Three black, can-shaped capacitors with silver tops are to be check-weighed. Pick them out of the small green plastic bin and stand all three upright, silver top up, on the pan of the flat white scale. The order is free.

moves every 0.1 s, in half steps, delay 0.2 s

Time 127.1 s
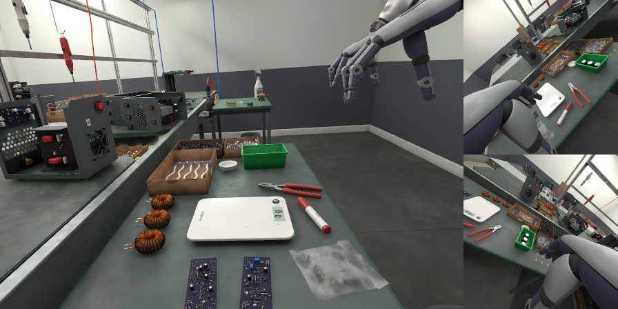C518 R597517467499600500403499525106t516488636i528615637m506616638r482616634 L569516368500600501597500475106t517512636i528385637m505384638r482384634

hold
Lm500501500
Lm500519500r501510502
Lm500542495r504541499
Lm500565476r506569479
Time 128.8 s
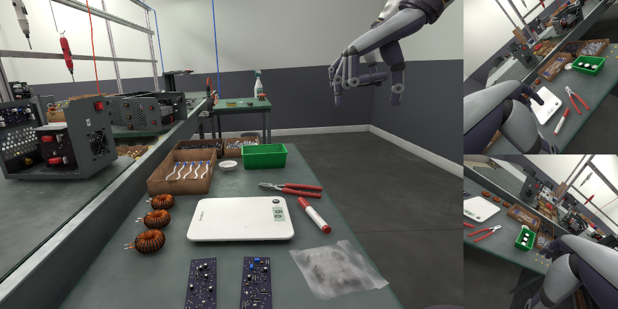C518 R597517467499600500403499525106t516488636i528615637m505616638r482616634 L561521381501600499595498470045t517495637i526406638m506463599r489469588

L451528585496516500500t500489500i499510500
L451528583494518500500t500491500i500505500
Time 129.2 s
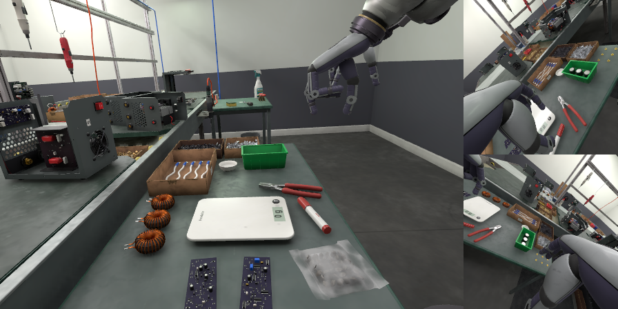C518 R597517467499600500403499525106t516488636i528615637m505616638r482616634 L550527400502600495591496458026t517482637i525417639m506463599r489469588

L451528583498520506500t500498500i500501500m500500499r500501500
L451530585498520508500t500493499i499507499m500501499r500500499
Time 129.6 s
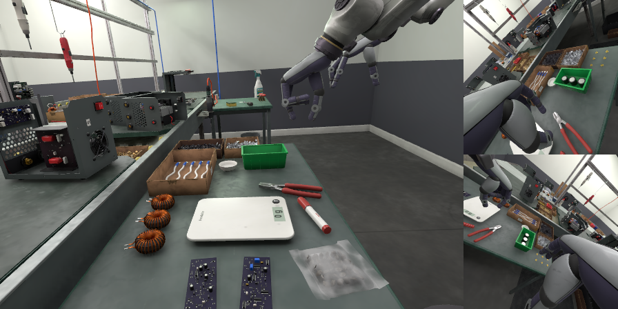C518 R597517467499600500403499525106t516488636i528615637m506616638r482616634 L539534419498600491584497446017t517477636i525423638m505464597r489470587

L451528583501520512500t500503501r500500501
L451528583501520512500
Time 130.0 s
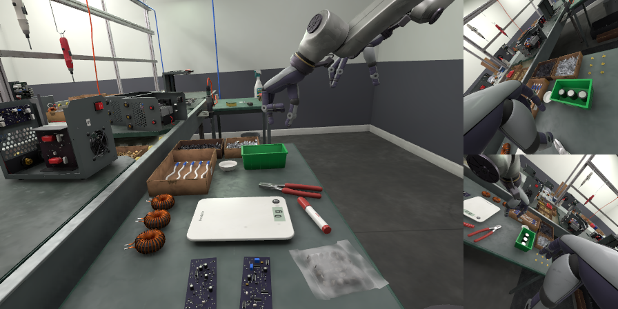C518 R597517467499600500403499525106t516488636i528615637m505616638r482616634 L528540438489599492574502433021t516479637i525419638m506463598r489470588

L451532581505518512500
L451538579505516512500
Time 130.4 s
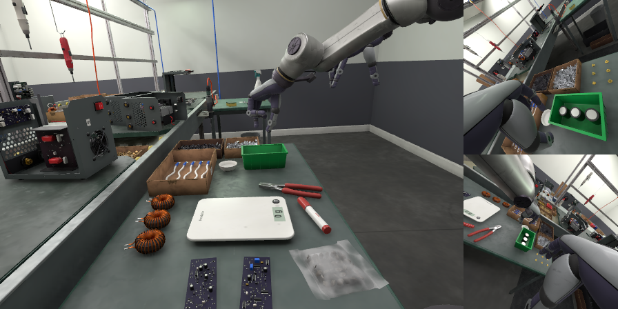C518 R597517467499600500403499525106t516488636i528615637m505616638r482616634 L518548456480598497564510424021t517479637i525419638m506463598r489470588

L474550541504508506500
L485540523
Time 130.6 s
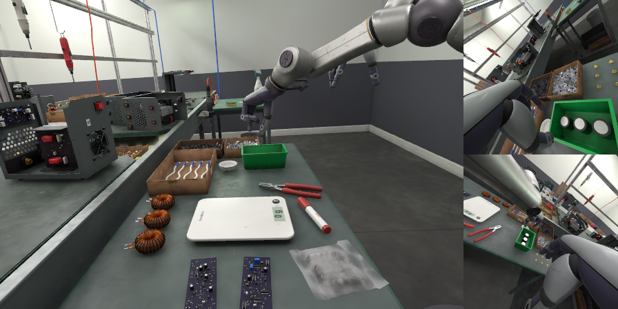C518 R597517467499600500403499525106t516488636i528615637m505616638r482616634 L513553463477597499560513421021t517479637i525419638m505463598r489470588

L493528512
L496514502
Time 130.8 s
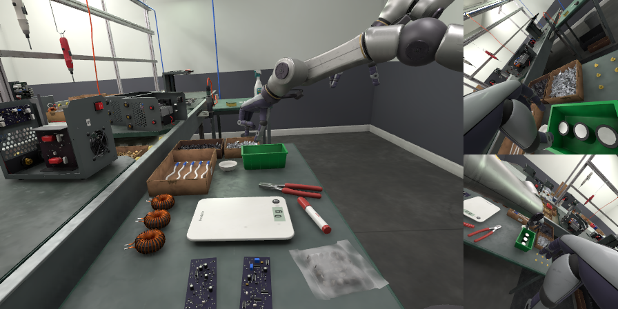C518 R597517467499600500403499525106t516488636i528615637m505616638r482616634 L512558466476597500559514421021t517479637i525419638m505463599r489470588

L498506500
hold
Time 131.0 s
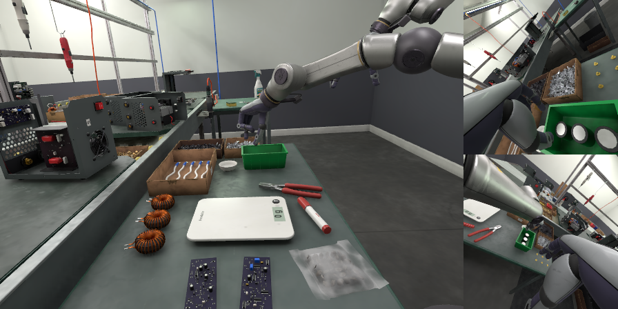C518 R597517467499600500403499525106t516488636i528615637m506616638r482616634 L511560466476597500559515421021t517479637i525419638m505463599r489470588

hold
L500502500
L498516498
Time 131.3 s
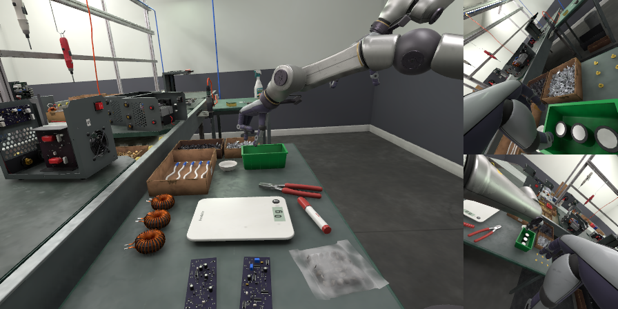C518 R597517467499600500403499525106t516488636i528615637m506616638r482616634 L511560466475597500559515421021t517479637i525419638m506463599r489470588

L498532498
L498546498
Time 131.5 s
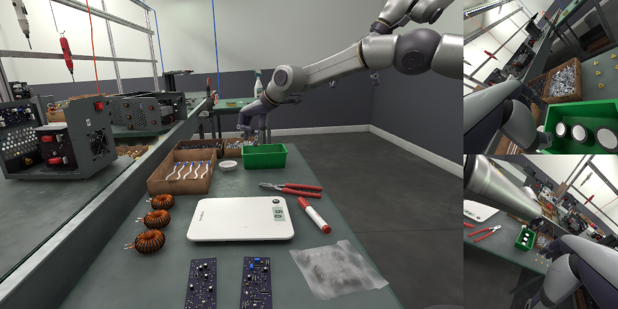C518 R597517467499600500403499525106t516488636i528615637m505616638r482616634 L511561466475597500559515421021t517479637i525419638m505463599r489470588

L498550500
L498548500
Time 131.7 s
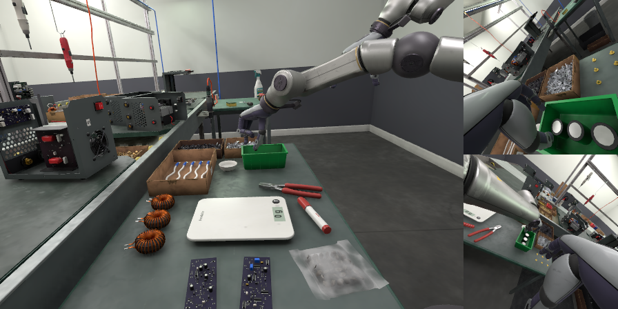C518 R597517467499600500403499525106t516488636i528615637m505616638r482616634 L511566466476597500559515421021t517479637i525419638m506463599r489470588

L500538500t500495499i500502500
L500524500t500493500i500504500
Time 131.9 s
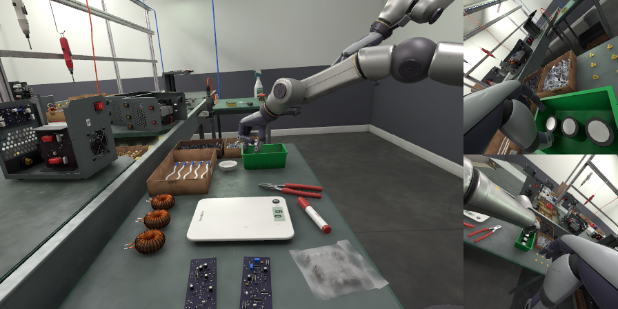C518 R597517467499600500403499525106t516488636i528615637m505616638r482616634 L511572466476597500559515421021t517479637i525419638m505463599r489470588

L500512500
L498504500t500496500i500504500
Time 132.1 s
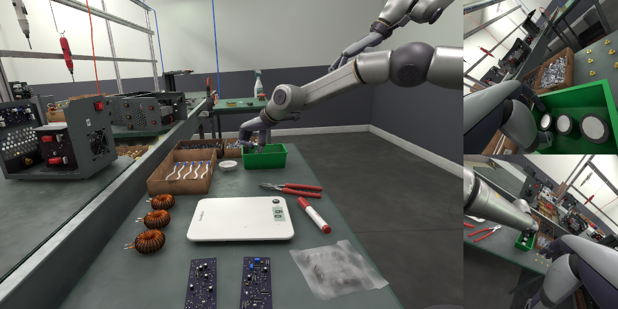C518 R597517467499600500403499525106t516488636i528615637m506616638r482616634 L511575466476597500559515421017t517475637i525421638m506463599r489470588

Lt500496500i500504500
Lt500501500i500501500
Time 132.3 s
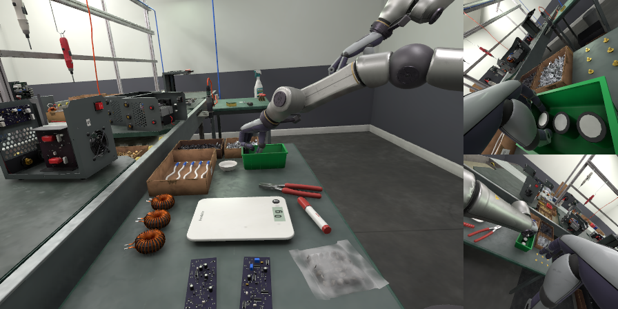C518 R597517467499600500403499525106t516488636i528615637m505616638r482616634 L511575466476597500559515421013t517472637i525423638m505463599r489470588

Lt500497499i500502499m500501499r500500499
L500496500t500493498i499506498m500502495r500501496
L500482500t500489498i499509498r500502495
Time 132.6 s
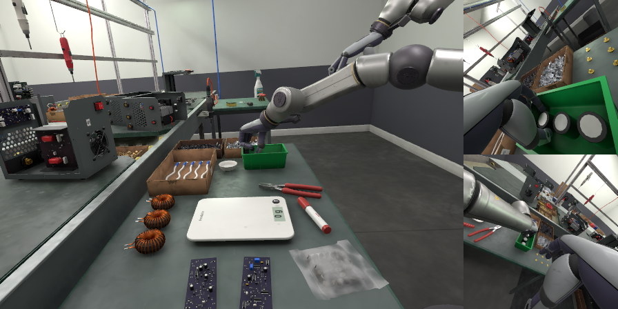C518 R597517467499600500403499525106t516488636i528615637m506616638r482616634 L511575466476597500559515421013t517473637i525423638m506463598r489470588

L500464500t501490498i499509498m500502495r500501495
L500444500m500502495r500501495
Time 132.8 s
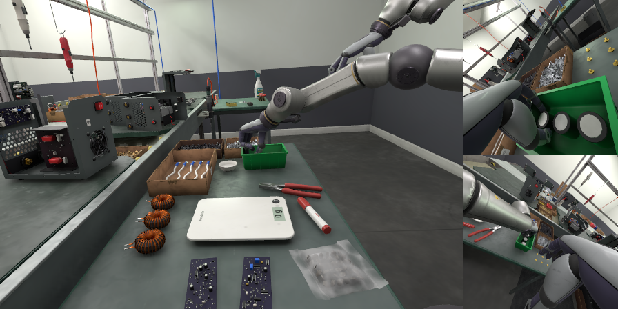C518 R597517467499600500403499525106t516488636i528615637m506616638r482616634 L511575466476597500559515421010t516471636i525424637m505465596r489470586

L502434498i499510498m500502495r500501495
L501432490m500502495r500501495
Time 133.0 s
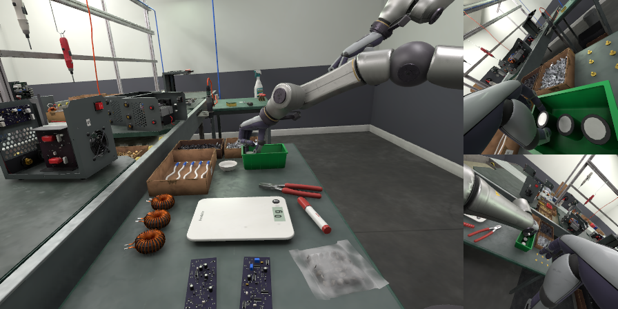C518 R597517467499600500403499525106t516488636i528615637m506616638r482616634 L511570466476597500559515421009t516470637i525424638m505466593r489471583

L498440474m500501495r500501495
L493454442m500501495r500501495
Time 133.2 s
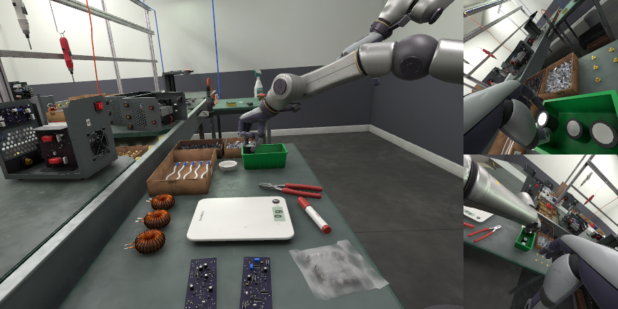C518 R597517467499600500403499525106t516488636i528615637m505616638r482616634 L511562465475597500559515421008t516470637i525424638m506467590r489472580

L491472411m500501495r500501495
L490488397500502500500m500501495r500500495
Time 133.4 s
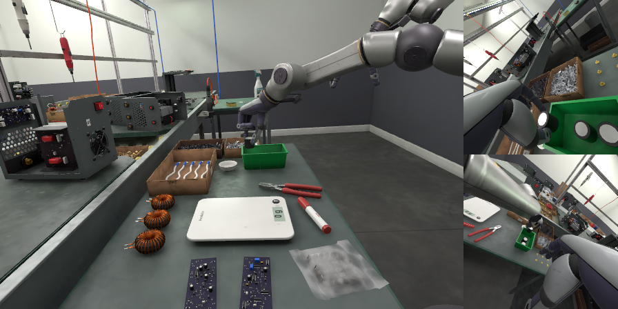C518 R597517467499600500403499525106t516488636i528615637m505616638r482616634 L510556462475597500559515421008t516470637i525425638m505468587r489472576

L490498393
L490502393t503490498m500500496
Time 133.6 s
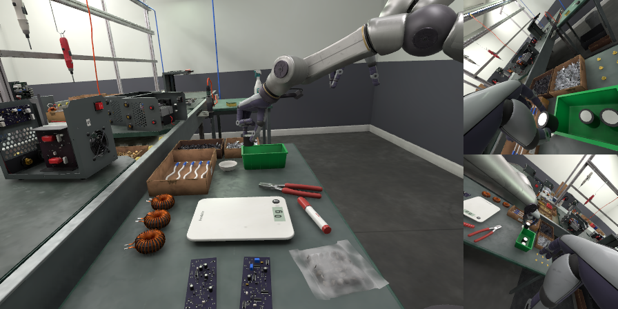C518 R597517467499600500403499525106t516488636i528615637m505616638r482616634 L509554451475597500559515421008t516471637i525425638m505468584r489473573

L490502393
L490502393
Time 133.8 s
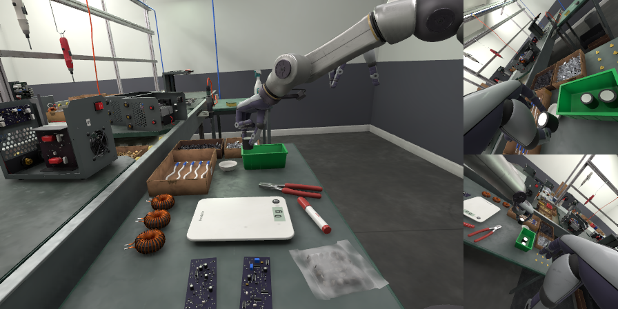C518 R597517467499600500403499525106t516488636i528615637m506616638r482616634 L508554439475597500558515420008t516471637i525425638m505469581r489473571

L490502393
L490502395
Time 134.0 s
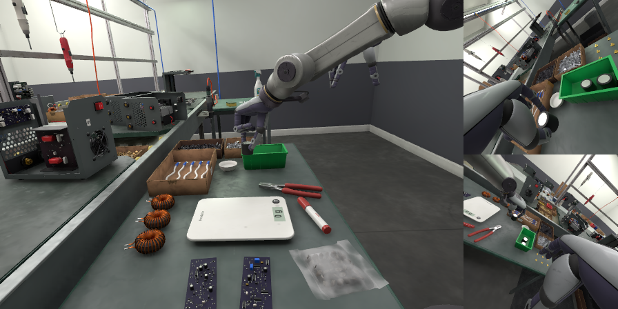C518 R597517467499600500403499525106t516488636i528615637m505616638r482616634 L507554427475597500558515420008t516471637i525425638m506469579r489472571

L490502393
L490502393
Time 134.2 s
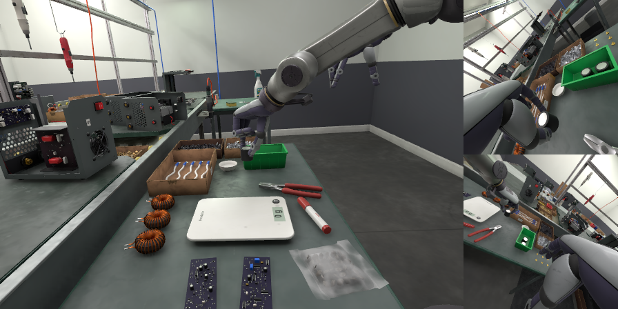C518 R597517467499600500403499525106t516488636i528615637m506616638r482616634 L506554415475597500559515421008t517471637i525425638m505469579r489472571

L490502393
L488502393
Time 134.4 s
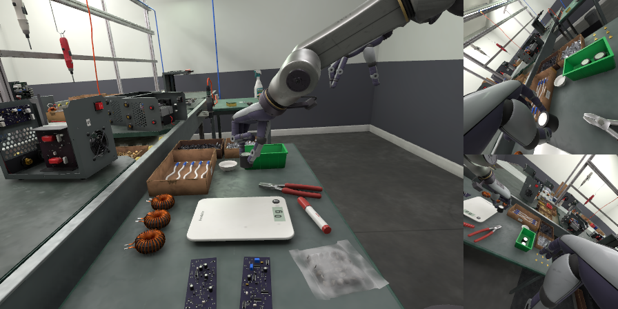C518 R597517467499600500403499525106t516488636i528615637m506616638r482616634 L505554403475597500559515421008t517471637i525425638m506469579r489472571

L488506395
L490520399
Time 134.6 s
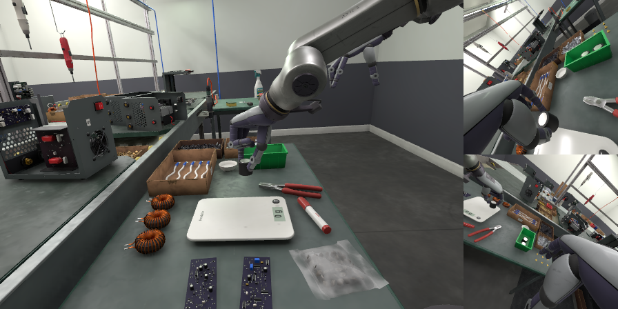C518 R597517467499600500403499525106t516488636i528615637m505616638r482616634 L503555391475597500559515421008t517471637i525425638m505469579r489472571

L491534409
L494550440
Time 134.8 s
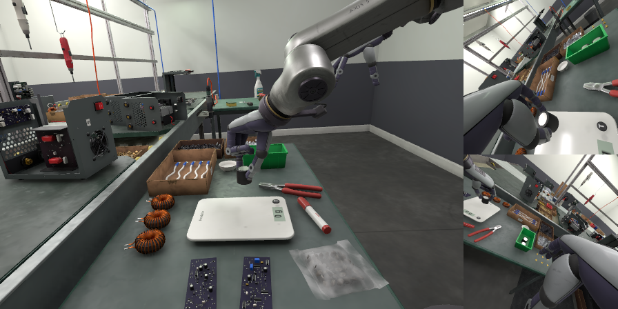C518 R597517467499600500403499525106t516488636i528615637m505616638r482616634 L502556380475597500559515421008t517471637i525425638m505469579r489472571

L498558470
L499546488
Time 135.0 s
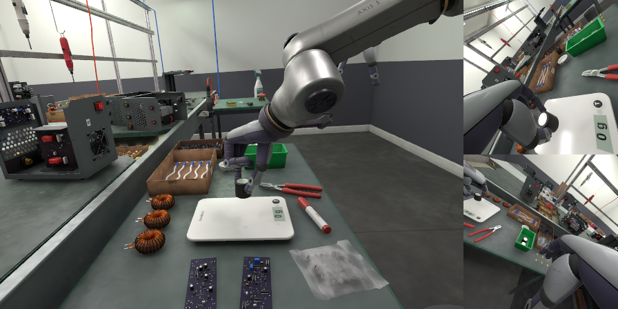C518 R597517467499600500403499525106t516488636i528615637m506616638r482616634 L501560370475597500559515421008t517471637i525425638m506469579r489472571

L500528496500500500500
L500512500
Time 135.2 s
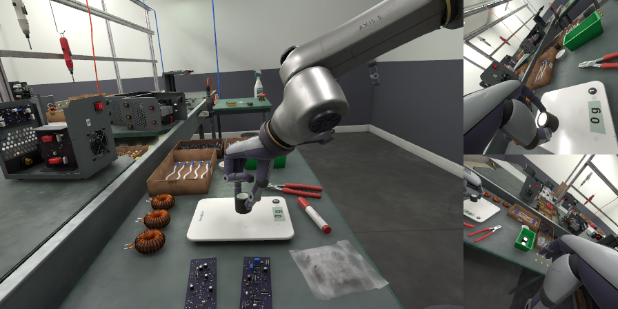C518 R597517467499600500403499525106t516488636i528615637m506616638r482616634 L501567368475597500559515420008t517471637i525425638m505469579r489472571

hold
hold
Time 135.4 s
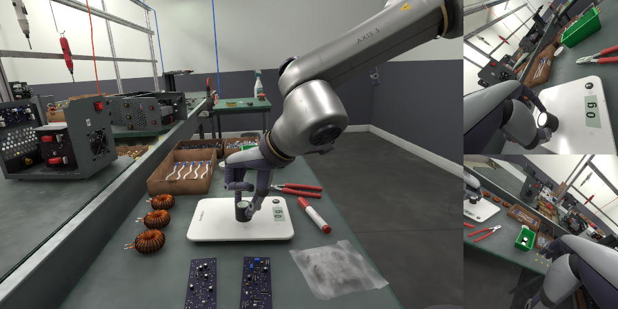C518 R597517467499600500403499525106t516488636i528615637m505616638r482616634 L501569368475597500559515420008t517471637i525425638m505469579r489472571

L500508496
L500516492
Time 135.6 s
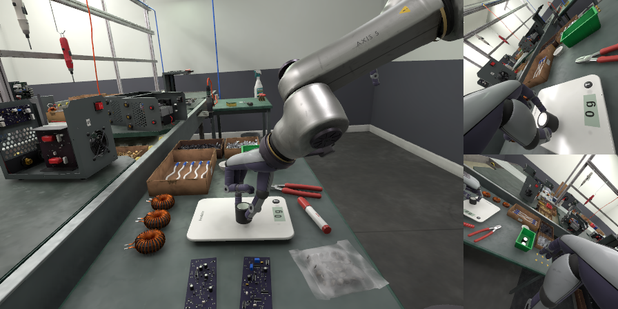C518 R597517467499600500403499525106t516488636i528615637m506616638r482616634 L501569368475597500559515420008t517471637i525425638m505469579r489472571

L500516494
L500510498t501493498i499507498
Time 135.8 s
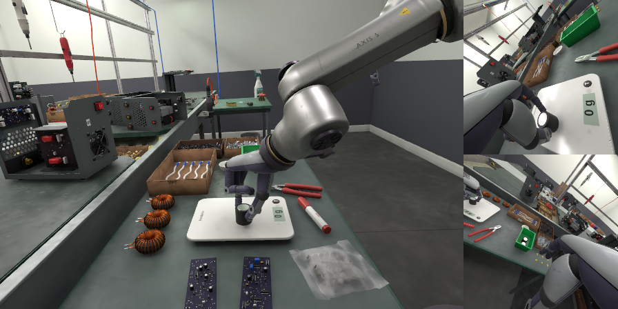C518 R597517467499600500403499525106t516488636i528615637m506616638r482616634 L501571367475597500559515420008t517471637i525425638m506469579r489472571

Lt501498500i500502500
Lt500501500i500499500
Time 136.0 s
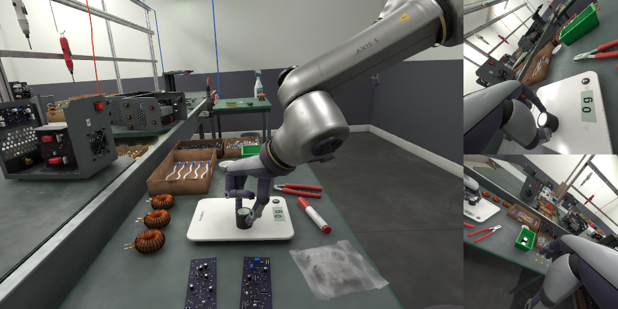C518 R597517467499600500403499525106t516488636i528615637m506616638r482616634 L501572367475597500559515420008t517471637i525424638m506469579r489472571

L500498500t500501500i500499500
Lt500502500i500498500
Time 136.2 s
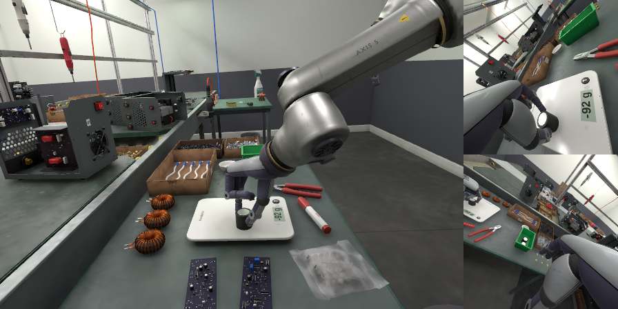C518 R597517467499600500403499525106t516488636i528615637m506616638r482616634 L501572367475597500559515420009t516471637i525423638m506469579r489472571

L500500500t500503500i500498500
Lt500507500i500495500m500500503r500500503
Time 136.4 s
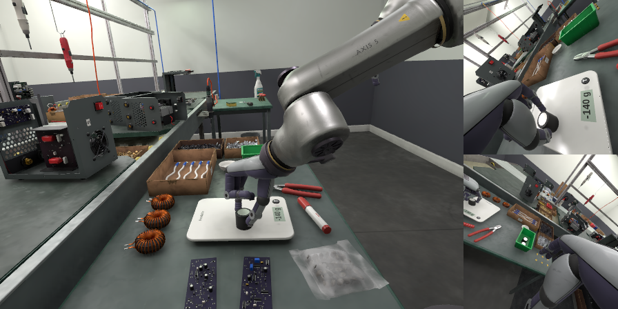C518 R597517467499600500403499525106t516488636i528615637m506616638r482616634 L501572367475597500559515420011t516472637i525422638m505469579r489472571

Lt500508500i500495500m500498510r500499510
Li500497500m500497514
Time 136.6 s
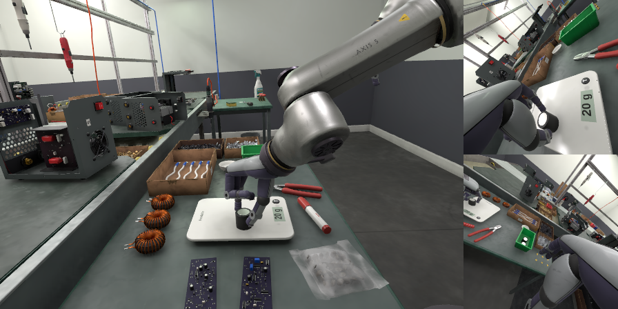C518 R597517467499600500403499525106t516488636i528615637m505616638r482616634 L501572367475597500559515420014t516475637i525420638m505469579r489472571

L500498500m500497512r500498510
L500486500m500497509r500498508
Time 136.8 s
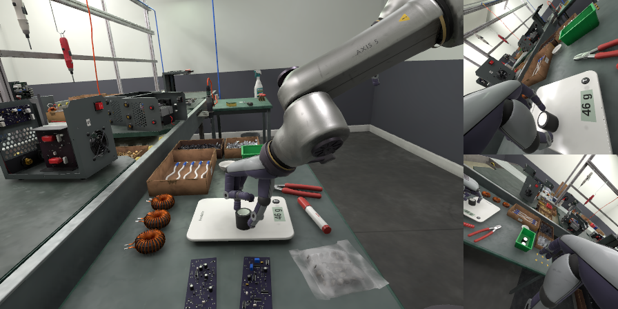C518 R597517467499600500403499525106t516488636i528615637m505616638r482616634 L501572367475597500559515420021t516480637i525417638m506467588r489472579

L500470500m500498506r500498507
L503454512
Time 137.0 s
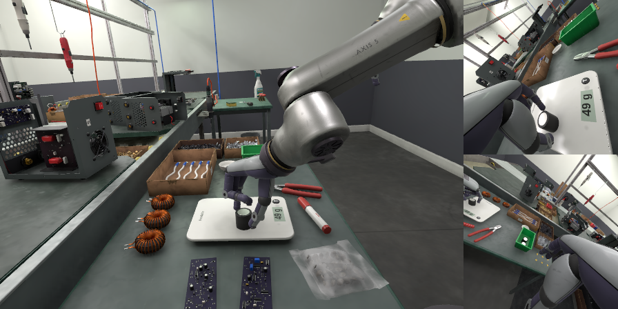C518 R597517467499600500403499525106t516488636i528615637m505616638r482616634 L501571367475597500559515420023t516481637i525417638m506465594r489471584

L508446529500500496500t500498500i500501500m500499502
L517452553500502494500t501497500i500503500
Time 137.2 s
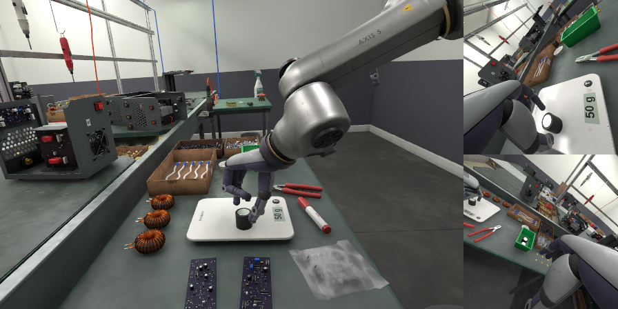C518 R597517467499600500403499525106t516488636i528615637m506616638r482616634 L501566368475597500559515420024t516481637i525417638m506464597r489470587

L525468580500502492500t500499500i500501500
L528482596500502492500t500498500i500502500
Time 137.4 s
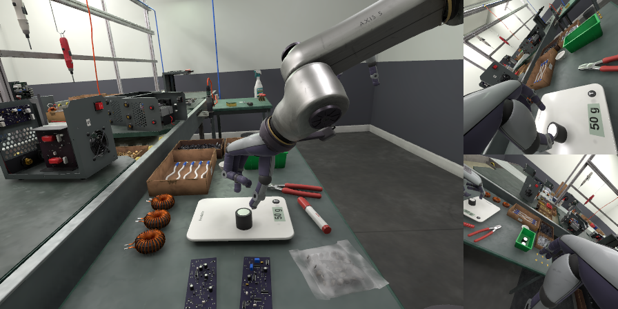C518 R597517467499600500403499525106t516488636i528615637m505616638r482616634 L503560373478597500558514420022t516480637i525418638m506464598r489469588

L530492600499502490500t500493499i499506499m500501498r500501498
L530498600499502490500t500499500i500501500m500500501r500500501
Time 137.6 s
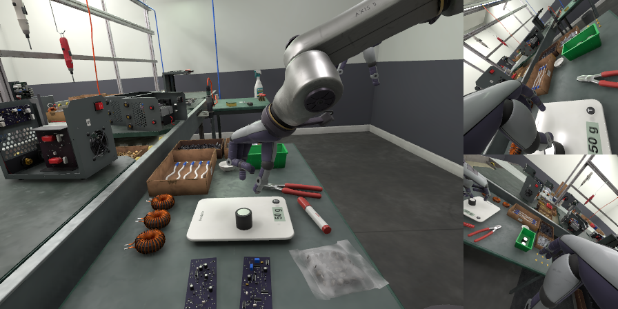C518 R597517467499600500403499525106t516488636i528615637m506616638r482616634 L507558384481598500558512420021t516479637i525419638m506464598r489469588

L530498600501502488500m500500501r500500501
L530500598501504488500
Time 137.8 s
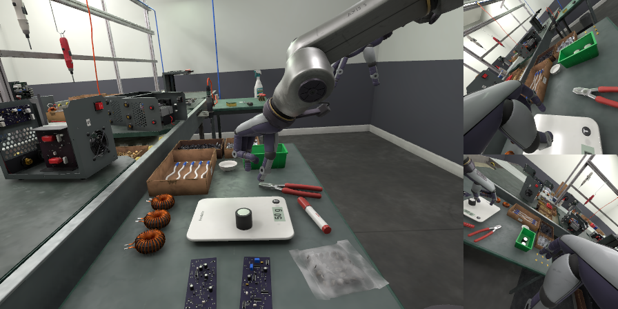C518 R597517467499600500403499525106t516488636i528615637m505616638r482616634 L510558395484599500558509419015t517475636i525423638m505464597r489470587

L530500600501504488500
L530498600501502488500
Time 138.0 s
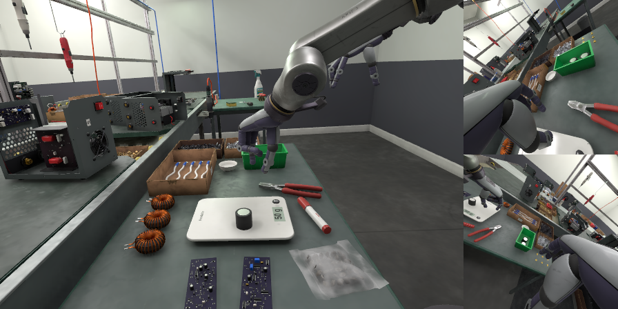C518 R597517467499600500403499525106t516488636i528615637m505616638r482616634 L514558406489599500557507418019t516477637i525421638m505464599r489470588

L530500600501502488500
L530500600501504488500
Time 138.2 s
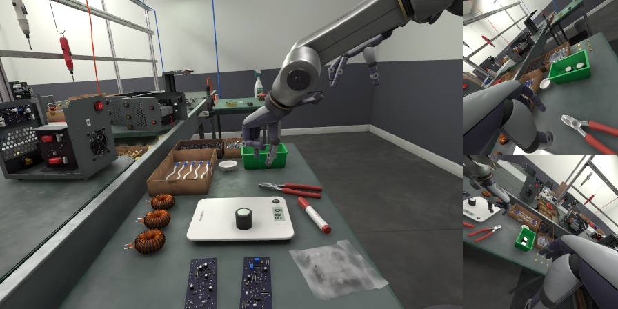C518 R597517467499600500403499525106t516488636i528615637m505616638r482616634 L517557417494600501557504418019t516478637i525420638m505464599r489470588

L530500600501504488500
L530498600501502488500
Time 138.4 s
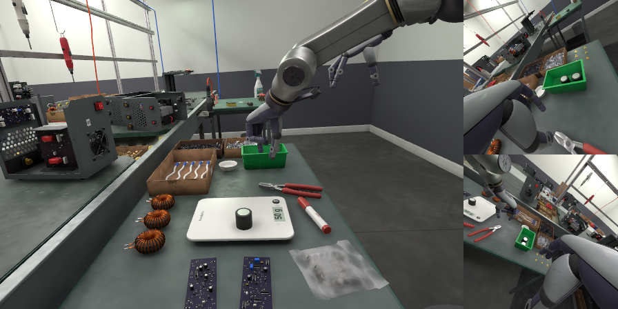C518 R597517467499600500403499525106t516488636i528615637m506616638r482616634 L521558428499600501556501417019t516478637i525420638m506464599r489470588

L530500598501502490500
L530502598501502490500
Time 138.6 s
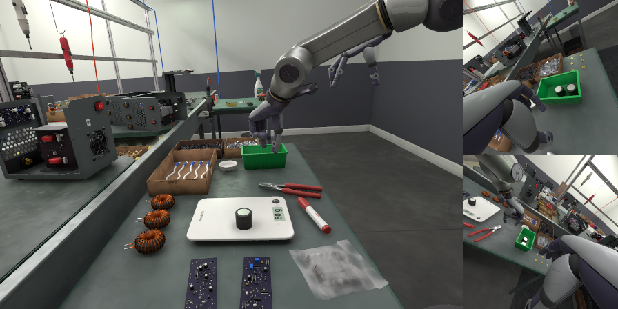C518 R597517467499600500403499525106t516488636i528615637m505616638r482616634 L524557439503600501555499417019t516478637i525420638m505464599r489470588

L530506596500502492500
L525516582500502494500
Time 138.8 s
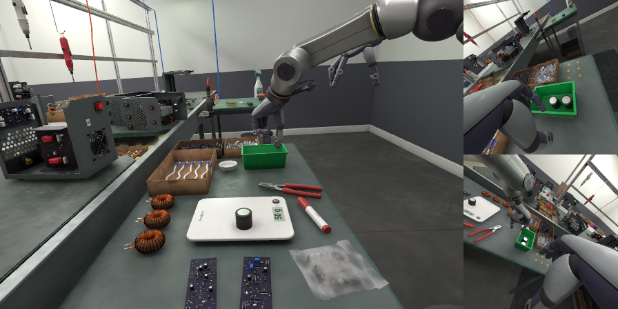C518 R597517467499600500403499525106t516488636i528615637m505616638r482616634 L528557450507600501554497416019t516478637i525420638m506464599r489470588

L520524563500502496500
L512526539
